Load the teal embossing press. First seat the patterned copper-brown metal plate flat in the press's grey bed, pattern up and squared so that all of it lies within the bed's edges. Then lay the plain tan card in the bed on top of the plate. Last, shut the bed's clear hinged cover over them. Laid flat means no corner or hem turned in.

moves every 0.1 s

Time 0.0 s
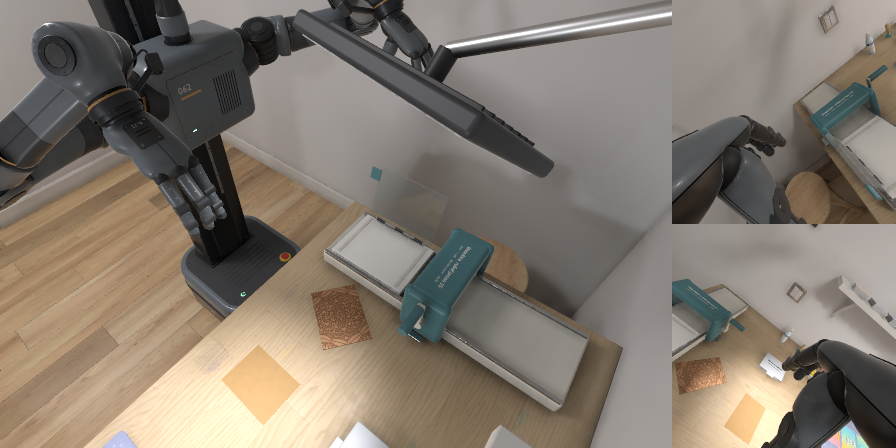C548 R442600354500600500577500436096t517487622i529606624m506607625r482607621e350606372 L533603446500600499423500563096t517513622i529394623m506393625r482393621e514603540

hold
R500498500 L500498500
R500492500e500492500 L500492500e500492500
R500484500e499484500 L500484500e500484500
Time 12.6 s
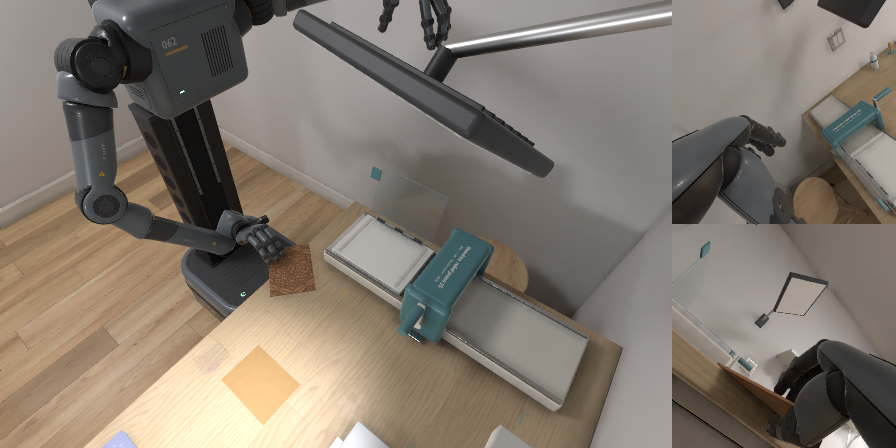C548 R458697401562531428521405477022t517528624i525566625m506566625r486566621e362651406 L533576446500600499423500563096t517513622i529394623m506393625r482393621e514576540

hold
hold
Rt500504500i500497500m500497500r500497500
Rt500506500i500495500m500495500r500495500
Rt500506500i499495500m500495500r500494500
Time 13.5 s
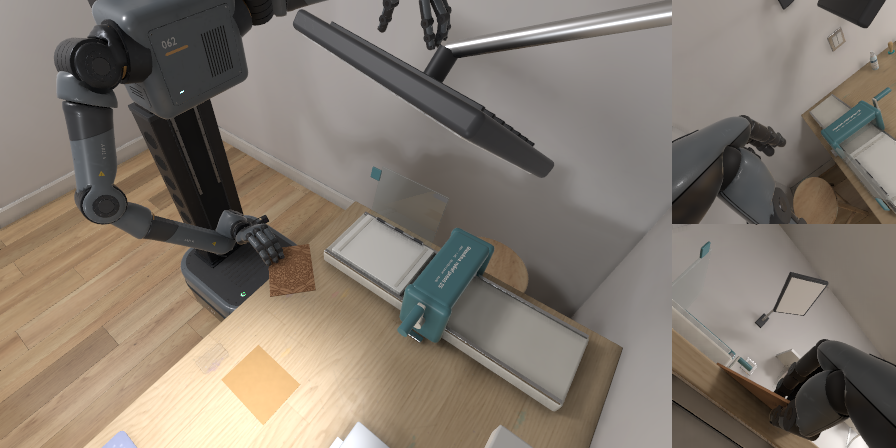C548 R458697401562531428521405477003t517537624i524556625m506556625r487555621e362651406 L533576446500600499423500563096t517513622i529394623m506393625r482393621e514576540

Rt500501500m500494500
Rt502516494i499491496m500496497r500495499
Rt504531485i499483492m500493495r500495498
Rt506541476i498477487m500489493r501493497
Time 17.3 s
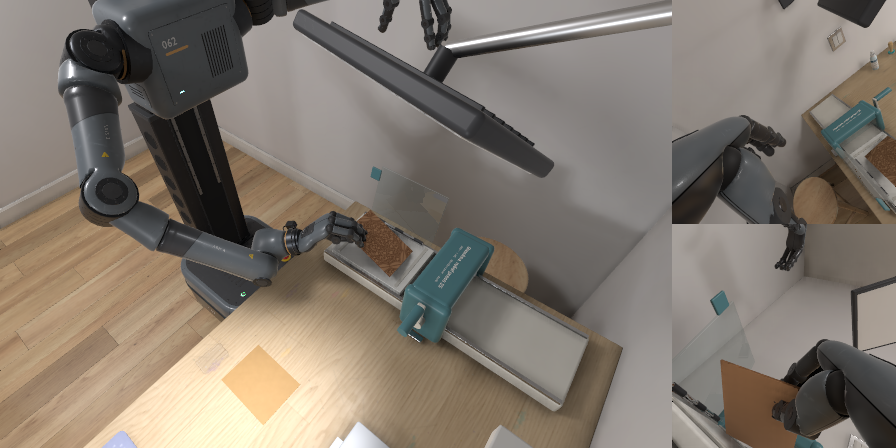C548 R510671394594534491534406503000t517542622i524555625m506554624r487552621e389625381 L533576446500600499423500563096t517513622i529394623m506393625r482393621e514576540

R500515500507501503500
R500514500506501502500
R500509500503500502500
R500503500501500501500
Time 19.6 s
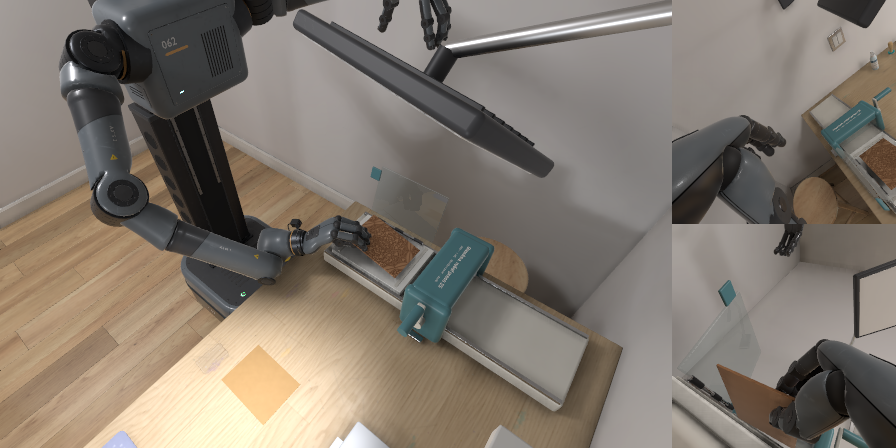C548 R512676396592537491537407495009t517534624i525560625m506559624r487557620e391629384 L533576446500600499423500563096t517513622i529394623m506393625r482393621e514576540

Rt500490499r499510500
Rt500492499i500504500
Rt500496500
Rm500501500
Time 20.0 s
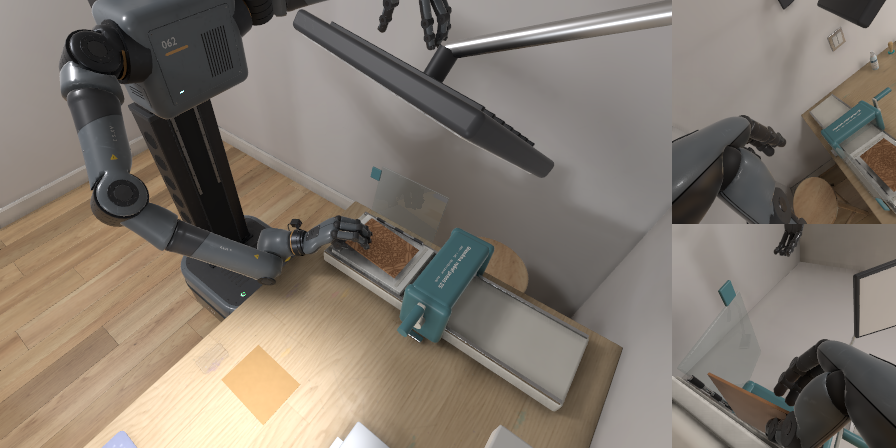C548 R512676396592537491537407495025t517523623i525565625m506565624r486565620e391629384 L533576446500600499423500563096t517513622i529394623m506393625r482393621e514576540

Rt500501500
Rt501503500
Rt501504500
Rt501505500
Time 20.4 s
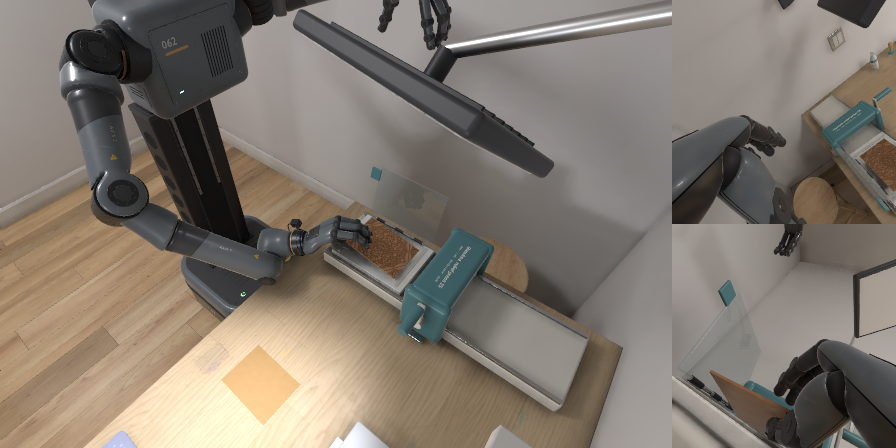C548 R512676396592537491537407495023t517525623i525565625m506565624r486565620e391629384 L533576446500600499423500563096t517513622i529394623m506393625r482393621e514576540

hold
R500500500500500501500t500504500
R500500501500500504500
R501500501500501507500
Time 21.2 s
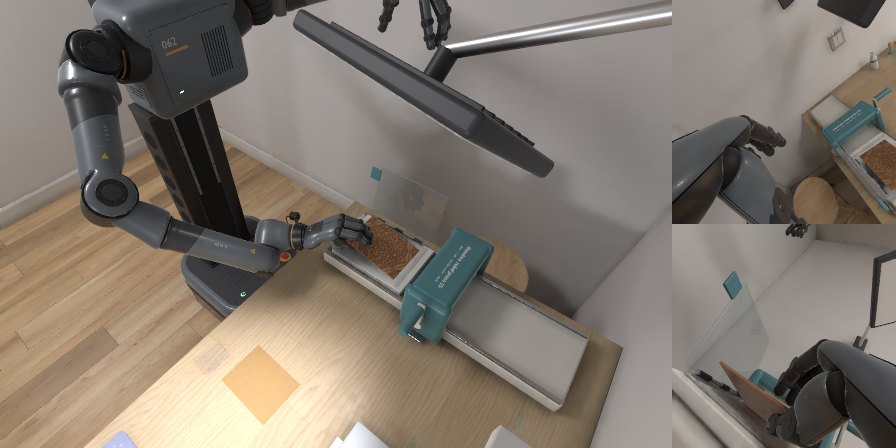C548 R512677397585551490551414494019t517529623i525565625m506565624r486565620e388627382 L533576446500600499423500563096t517513622i529394623m506393625r482393621e514576540

R496500504501501507500
R491500506501501506500e491496495
R487499507500500503500t500500501
R484499508
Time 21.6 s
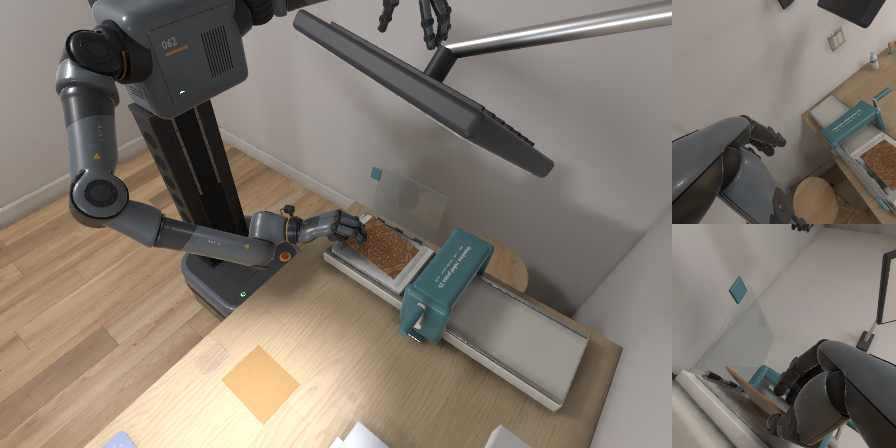C548 R508677400582557490556418493020t516529624i525565625m506565624r486565620e385625380 L533576446500600499423500563096t517513622i529394623m506393625r482393621e514576540

R481499510
R475493510
R465483508500500500500t501501499
R459480499501501502500t501500499
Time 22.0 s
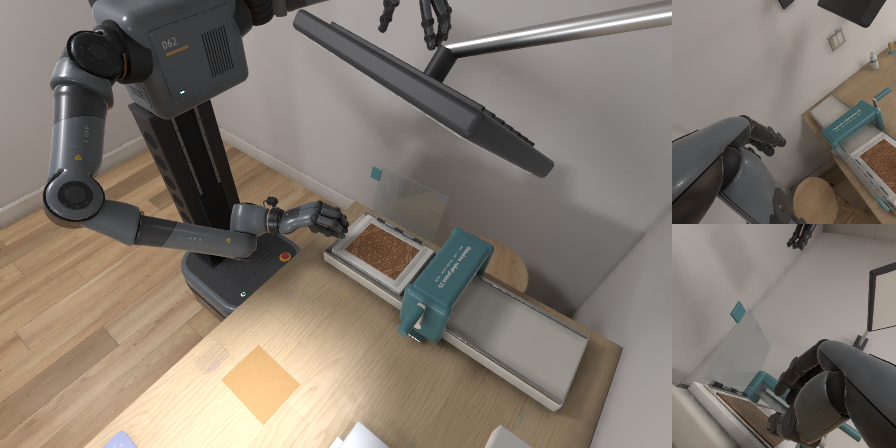C548 R495672403581557490557418493019t517530624i525565625m506565624r486565620e375624378 L533576446500600499423500563096t517513622i529394623m506393625r482393621e514576540

R463485484503503506500
R470492469505505510500t500499500
R478500460507506513500e477471491
R483505457507507515500e484473493
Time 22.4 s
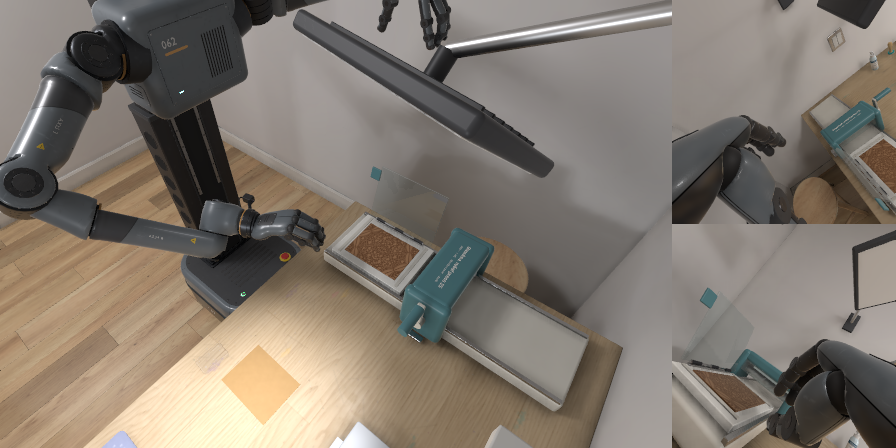C548 R483671390570571489568429481020t517529624i525565625m506565624r486565620e361613374 L533576446500600499423500563096t517513622i529394623m506393625r482393621e514576540

R485507457507508515500e487476495
R484507456507508515500
R484506456507508515500
R484506456507508515500
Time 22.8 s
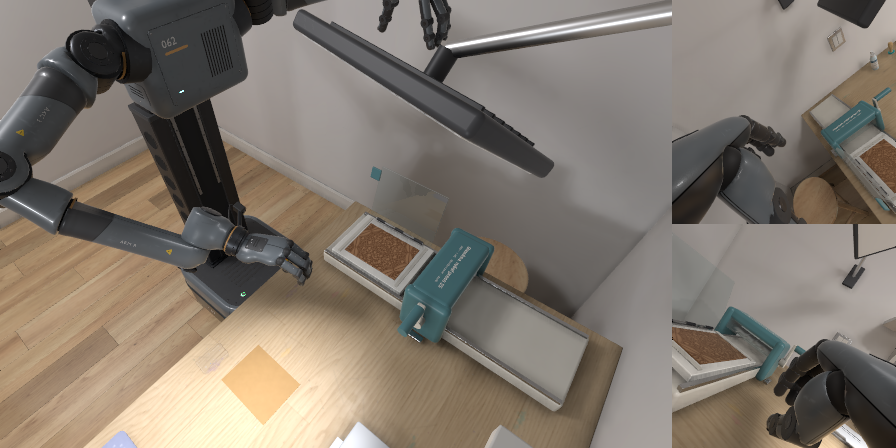C548 R475674371551585491579449466020t517529624i525565625m506565624r486565620e356603372 L533576446500600499423500563096t517513622i529394623m506393625r482393621e514576540

R484507456508508515500e501474495
R484507456507508515500
R485507455507508516500
R484508456507508516500
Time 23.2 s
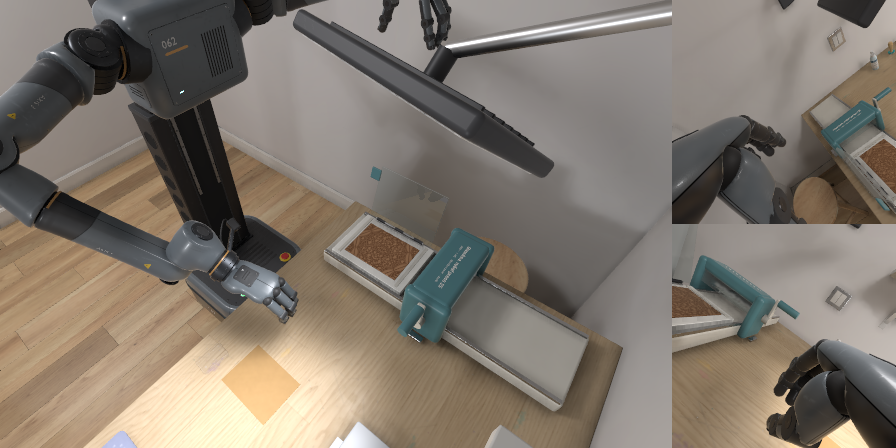C548 R468678352529596497583473452020t517529624i525565625m506565624r486565620e358592370 L533576446500600499423500563096t517513622i529394623m506393625r482393621e514576540

R485507456507508515500
R484508455507508515500
R485509456508508515500
R486508460507507514500
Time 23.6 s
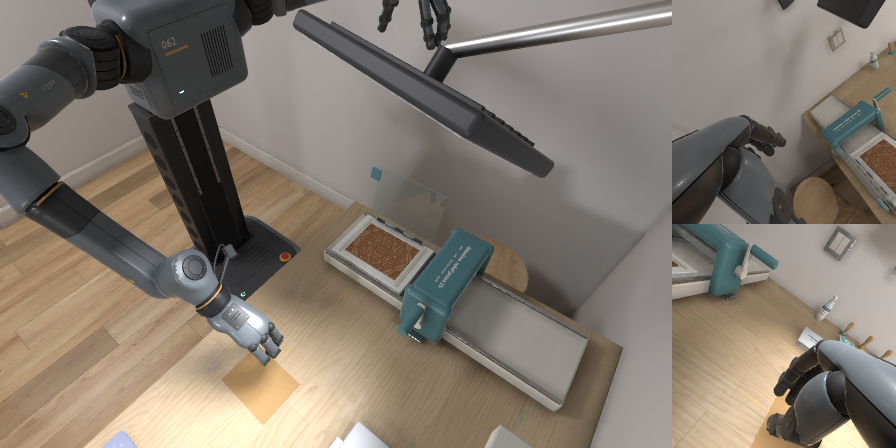C548 R460682334508599506581497441020t517529624i525565625m506565624r486565620e369580368 L533576446500600499423500563096t517513622i529394623m506393625r482393621e514576540

R489506468504506511500
R492507475503505509500
R493508479503504508500e533495504
R495514485502503506500e520508502
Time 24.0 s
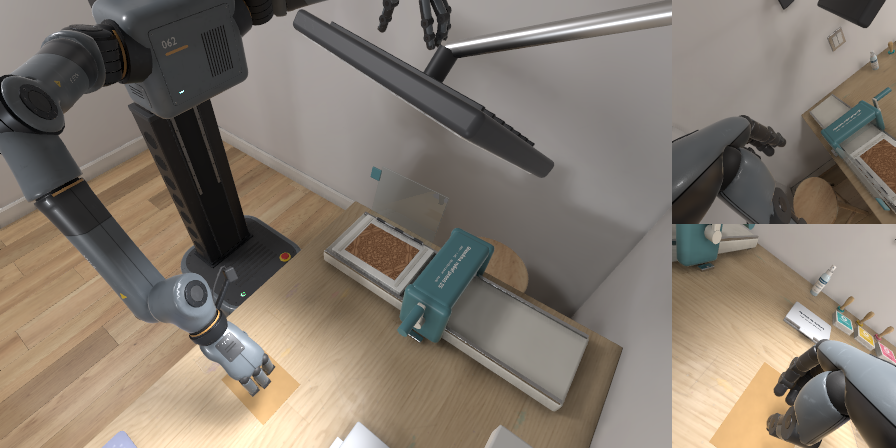C548 R456685323496599511577510437020t517529624i525565625m506565624r486565620e384574369 L533576446500600499423500563096t517513622i529394623m506393625r482393621e514576540

R495524492501502504500e510521499
R498526497
R499520499
R500511500
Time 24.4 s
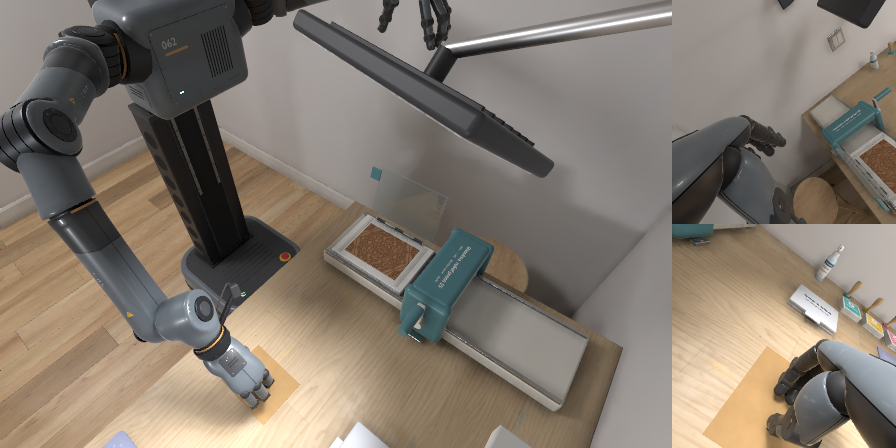C548 R455694322495599512576512436020t517529624i525565625m506565624r486565620e387582369 L533576445500600499423500563096t517513622i529394623m506393625r482393621e514576540

R500504501
hold
hold
R503503510m500501501
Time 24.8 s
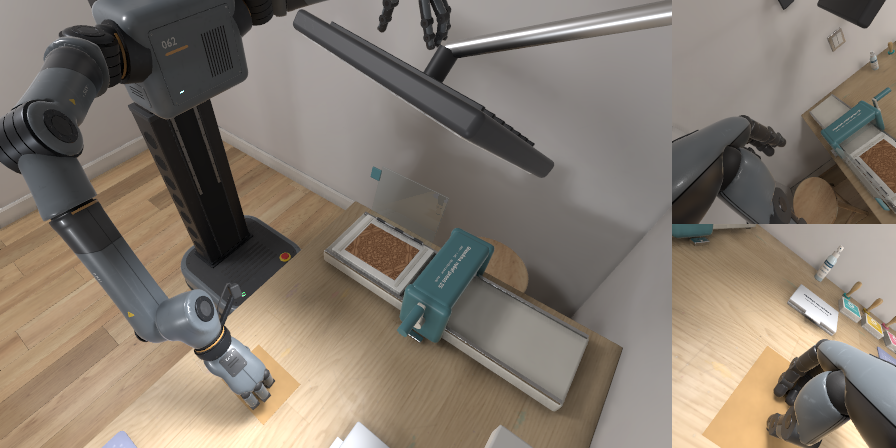C548 R456694322495599512576512436019t517529624i525565625m506564624r486565620e387583369 L533576446500600499423500563096t517513622i529394623m506393625r482393621e514576540

R507504520
R510504529
R510504534
R502504535m500502501
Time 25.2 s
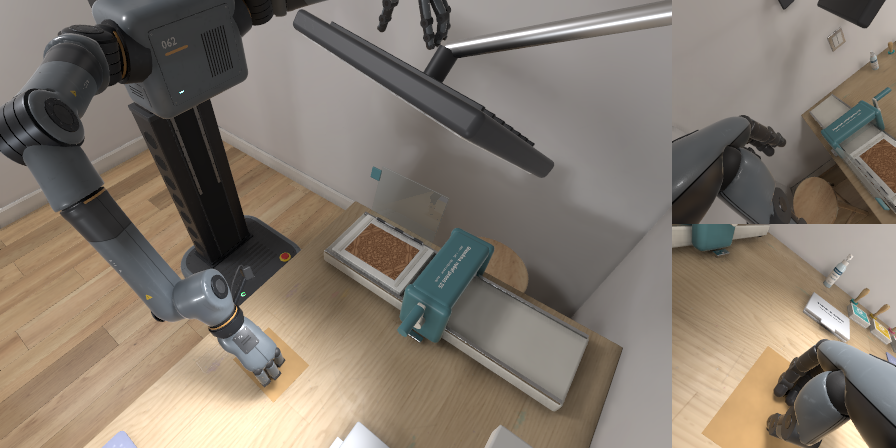C548 R460694334495599511576511436019t517529624i525564624m506564624r486565620e389579370 L533576446500600499423500563096t517513622i529394623m506393625r482393621e514576540

R492504534501499501500
R482504532
R475505530501498501500m500502502
R472505528
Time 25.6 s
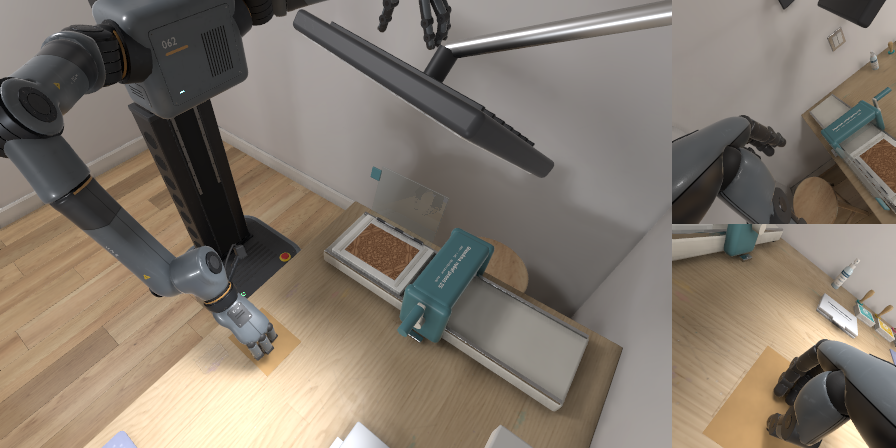C548 R453694346495599511577511437020t517529624i525565625m506565624r486565620e384575369 L533576446500600499423500563096t517513622i529394623m506393625r482393621e514576540

R472505528501498501500e469502497
R473505527i500501500m500502501e467505498
R474505525e469505500
R479505521502499501500e475505501
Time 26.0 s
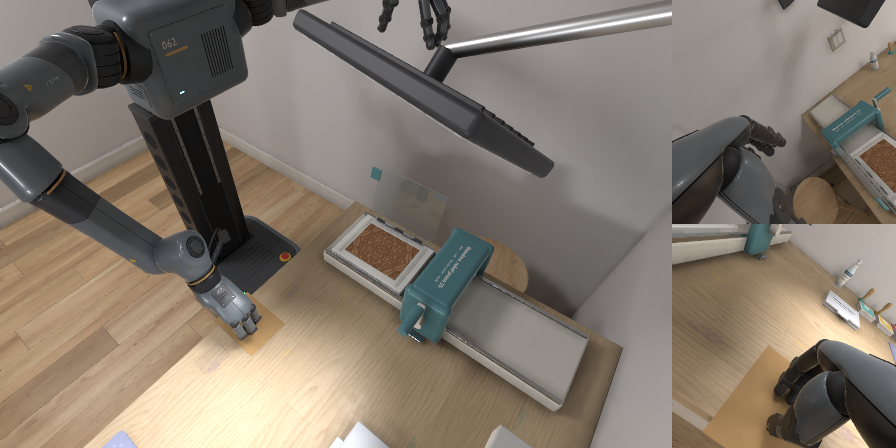C548 R443694356495599510578510438020t517529624i525566625m506565624r486565620e371575369 L533576446500600499423500563096t517513622i529394623m506393625r482393621e514576540

R484504516e480506501
R490500509e487502501
R495495504e492497501
R499487501i500499500e491492502
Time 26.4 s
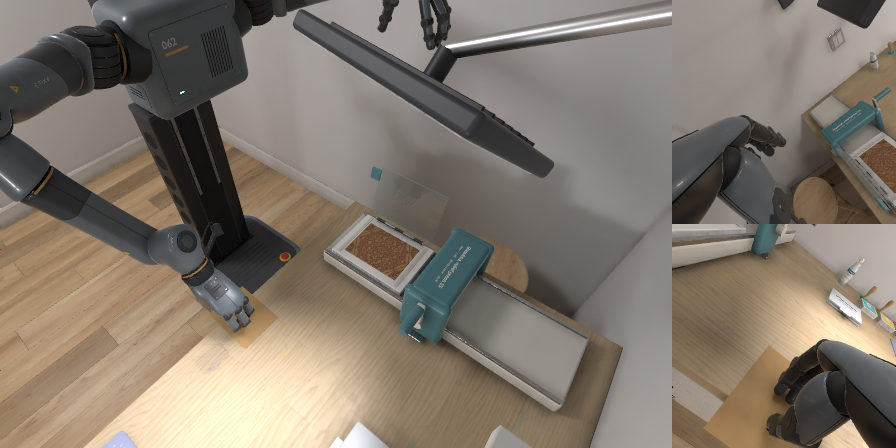C548 R440693359494599512578512439021t517529624i525566625m506566625r486565620e364575369 L533576446500600499423500563096t517513622i529394623m506393625r482393621e514576540

R500481500m500499500e490489503
R500485501m500499499
Rm500499499
hold
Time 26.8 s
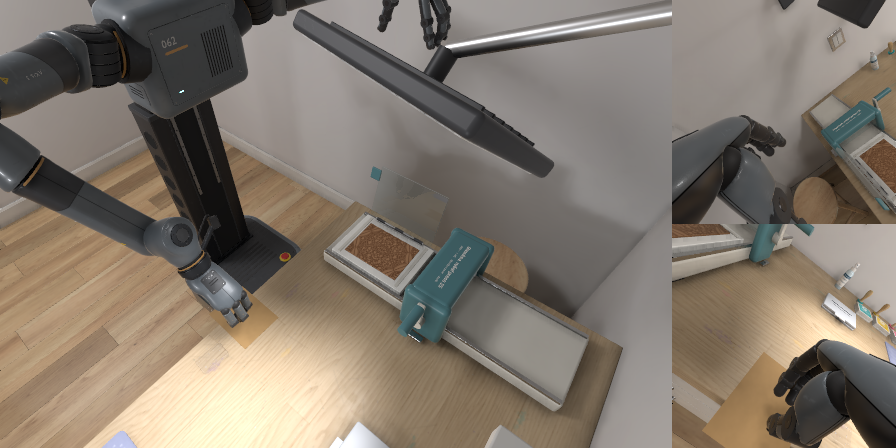C548 R440688360494599512578512439020t517529624i525565625m506565625r486565620e361572370 L533576446500600499423500563096t517513622i529394623m506393625r482393621e514576540

R500501500
R499500501499500499500
R495499505496500496500
R490498509492501492500e470517505
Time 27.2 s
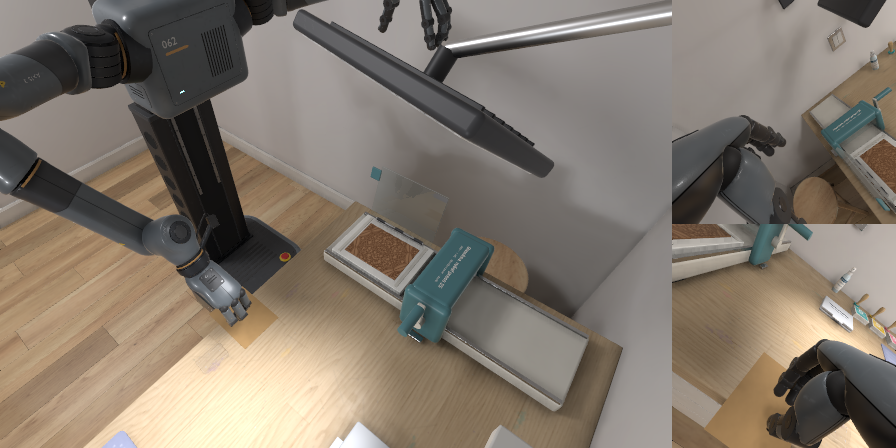C548 R439688361498600508578507438020t517529624i525565625m506565624r486565620e359573371 L533576446500600499423500563096t517513622i529394623m506393625r482393621e514576540

R486497511490501489500
R483496512488501488500
R484496514487502487500
R484496515488502486500
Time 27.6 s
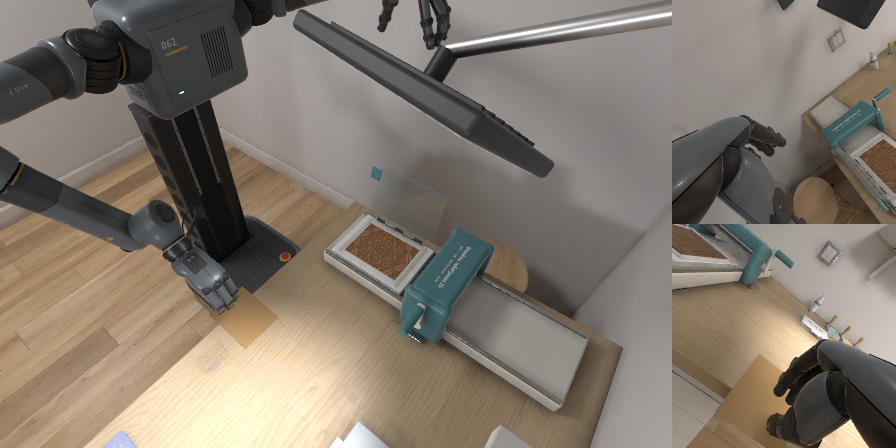C548 R433686366515598490576481437020t517529624i525565625m506565624r486565620e346579374 L533576446500600499423500563096t517513622i529394623m506393625r482393621e514576540

R484497515488501486500
R485497514487501486500
R485497514487501486500
R485498514488501487500
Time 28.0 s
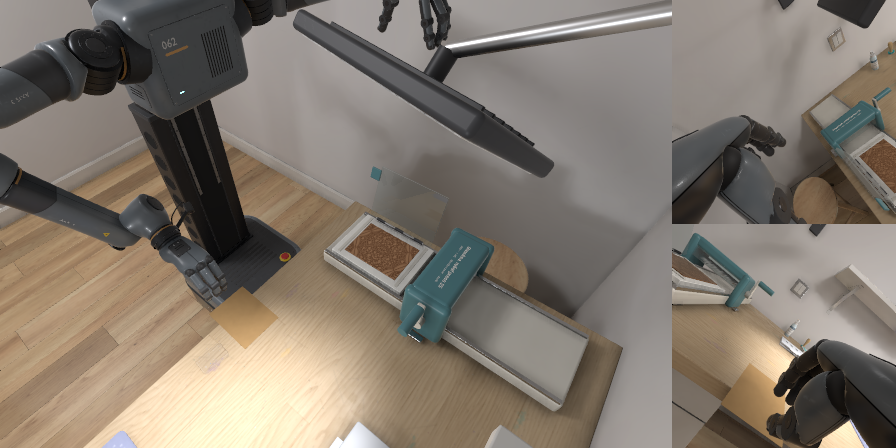C548 R427684371534589471568455442020t517529624i525565625m506565624r486565620e342583375 L533576446500600499423500563096t517513622i529394623m506393625r482393621e514576540

R487501513488501487500
R489504510488501486500
R493509506488501486500
R497513503488500486500e520536496
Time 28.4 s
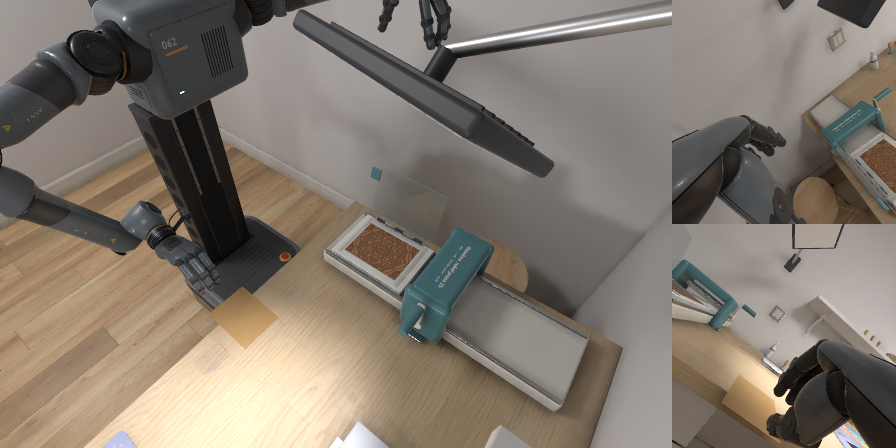C548 R423685374550574456556433451020t517529624i525565625m506565624r486565620e344594374 L533576446500600499423500563096t517513622i529394623m506393625r482393621e514576540

R499516501488500486500
R500516501488500486500
R500515501488500486500
R500515501488500486500
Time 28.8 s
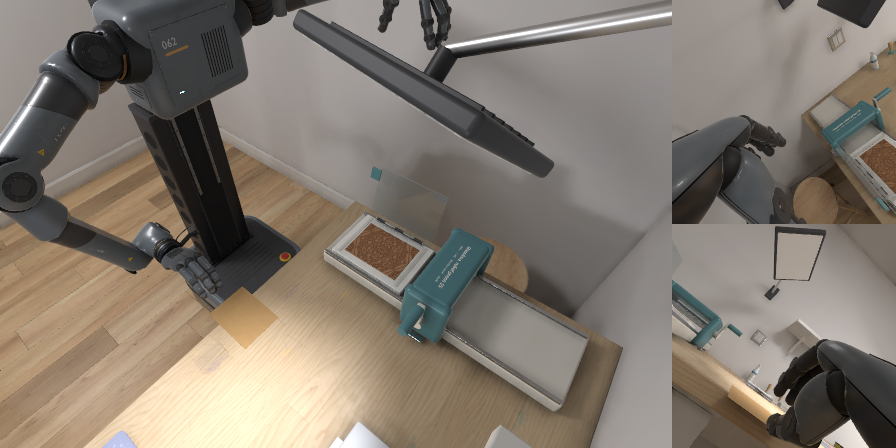C548 R424691374564553445540415465020t517529624i525565625m506565624r486565620e352610375 L533576446500600499423500563096t517513622i529394623m506393625r482393621e514576540

R500515501488501486500e506541516
R500515500488501487500e501541520
R503514497489500488500e502536520
R507511494491500490500e504529518
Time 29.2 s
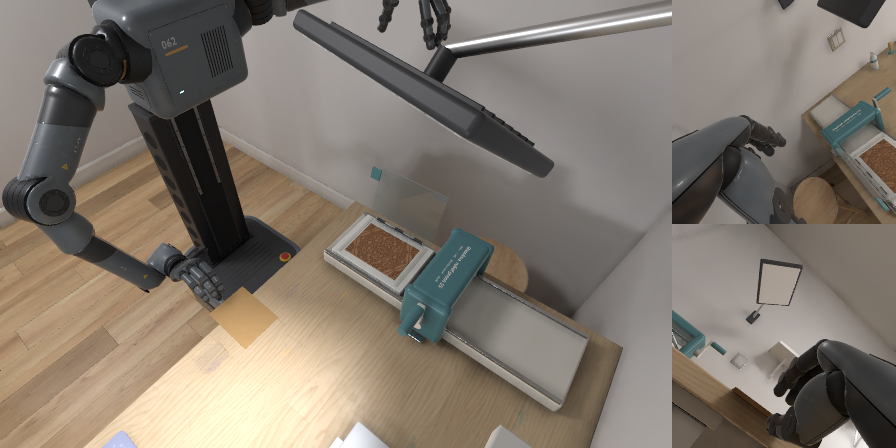C548 R425696373572529437522404481020t517529624i525565625m506565624r486565620e354627383 L533576446500600499423500563096t517513622i529394623m506393625r482393621e514576540

R512506490495500494500e503518512
R515503487e500508506
R516501486e500504503
R515500487
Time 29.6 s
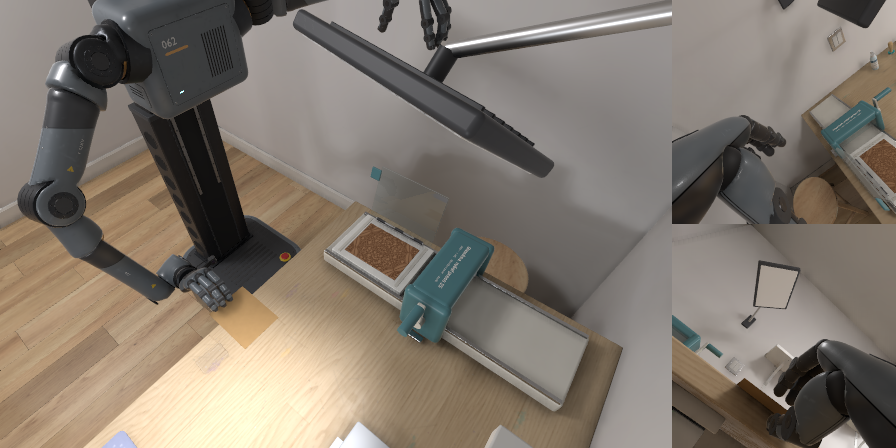C548 R431698368573525436519403484020t517529624i525565625m506565624r486565620e355633386 L533576446500600499423500563096t517513622i529394623m506393625r482393621e514576540

R509500493
R503500497
R500500500
hold
Rt500503500i500498500m500497500r500498500
Rt500505500i500495500m500495500r500496500
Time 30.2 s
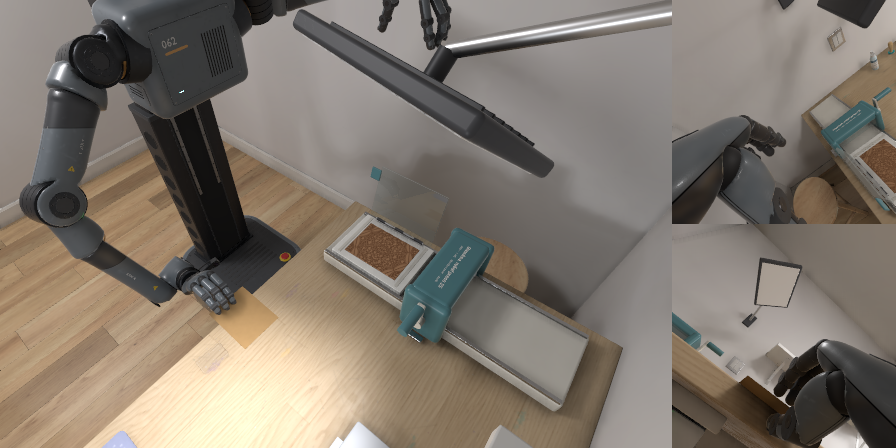C548 R433698367573525437519403484019t517529624i525564625m506565624r486565620e356633386 L533576446500600499423500563096t517513622i529394623m506393625r482393621e514576540

Rt500505500m500495500
Rt500505500i500495500m500495500r500496500
Rt500505500i500495500m500495500r500496500
Rt500505500i500495500m500495500r500496500
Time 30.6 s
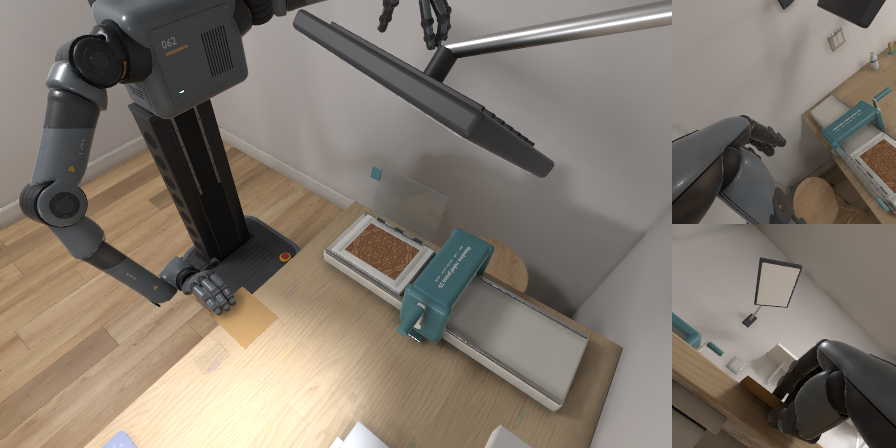C548 R433698366573526437519403484006t517535624i524558625m506558625r486560621e356633386 L533576446500600499423500563096t517513622i529394623m506393625r482393621e514576540

Rt500505500i499495500m500495500r500496500
Rt500505500i499495500m500495500r500496500
Rt500505500i499494500m500495500r500496500
Rt500507499i499493498m500494499r500496500
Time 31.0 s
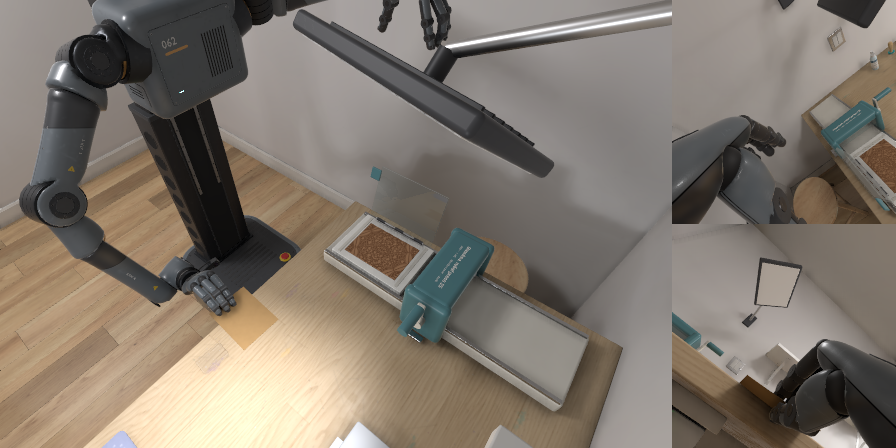C548 R433698366573525437519403484000t517538625i524554626m506554626r487555621e356633386 L533576446500600499423500563096t517513622i529394623m506393625r482393621e514576540

Rt500506499i500496499m500497499r501494500
Rt500510497i499494498m500496498r501494500
hold
hold
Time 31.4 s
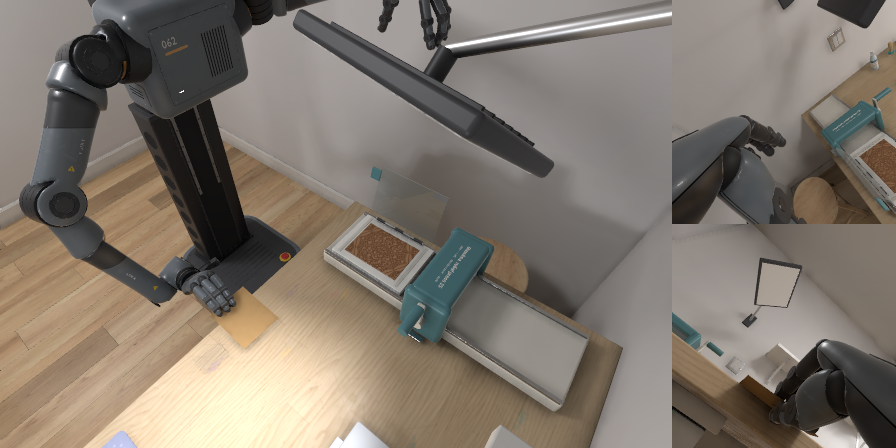C548 R433698367573525436519403484000t517538625i524553626m506553626r487549621e356633386 L533576446500600499423500563096t517513622i529394623m506393625r482393621e514576540

hold
R502489498
R505477497
R511467497m500496498
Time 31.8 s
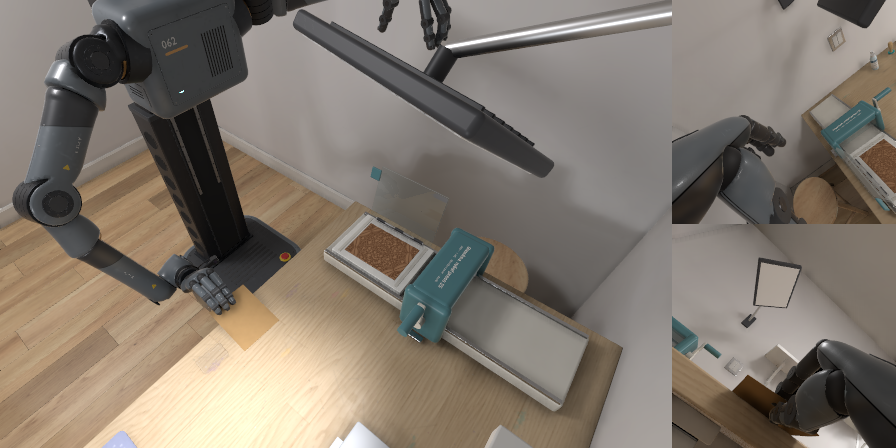C548 R434693366573526436520403483000t517538625i524553626m506553626r487548621e355629384 L533576446500600499423500563096t517513622i529394623m506393625r482393621e514576540

R518464501
R530471510
R540481518
R545488523500499500500
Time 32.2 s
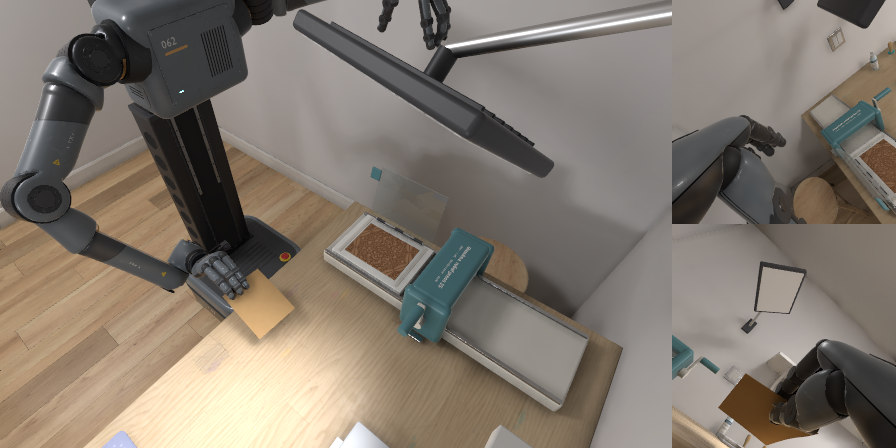C548 R446681369573526436520403483000t517538625i524553626m506553626r487548621e356625381 L533576446500600499423500563096t517513622i529394623m506393625r482393621e514576540

R545490524e526511501
R545491525e528512503
R545491525500499500500e528512505
R545491525501499500500e529513507
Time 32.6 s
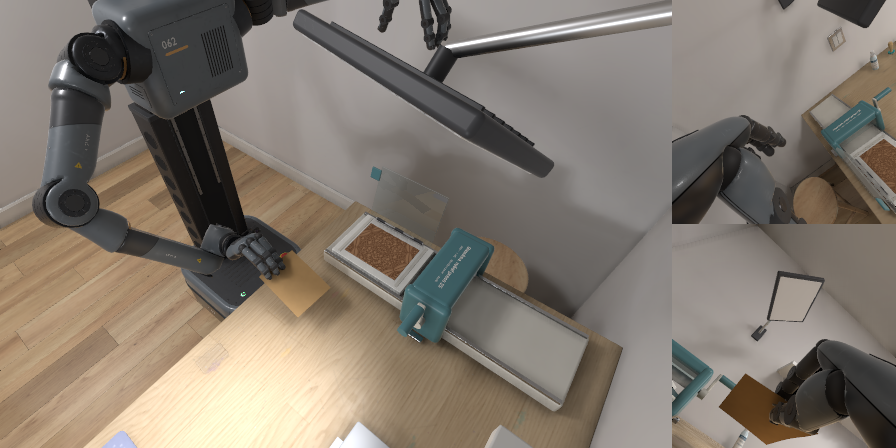C548 R465677379573526437520403484000t517538625i524553626m506553626r487548621e368630382 L533576446500600499423500563096t517513622i529394623m506393625r482393621e514576540

R545491525e530512509
R545491524
R545490524500499500500
R545491525
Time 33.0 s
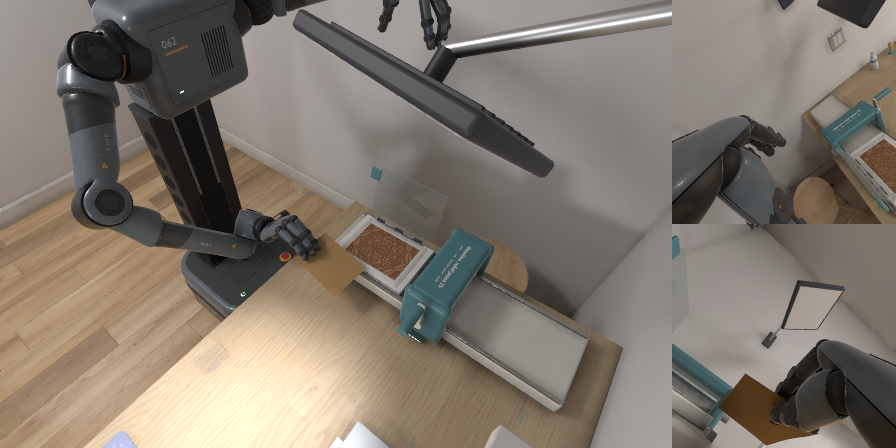C548 R485673390574526438520403483000t517538625i524553626m506553626r487548621e381636387 L533576446500600499423500563096t517513622i529394623m506393625r482393621e514576540

R544491525
R541491523e533505516
R537492520500499500500
R531494517
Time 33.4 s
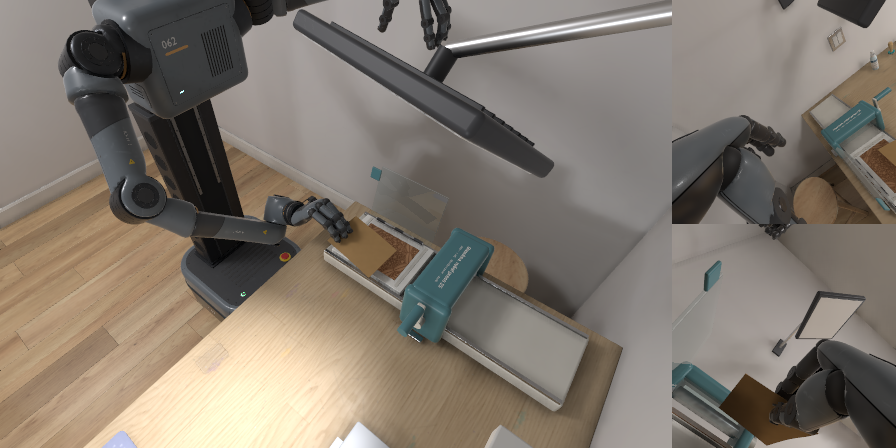C548 R503669399574525438519403484000t517538625i524553626m506553626r487548621e395639394 L533576446500600499423500563096t517513622i529394623m506393625r482393621e514576540

R522496512501499501500
R512497506
hold
hold
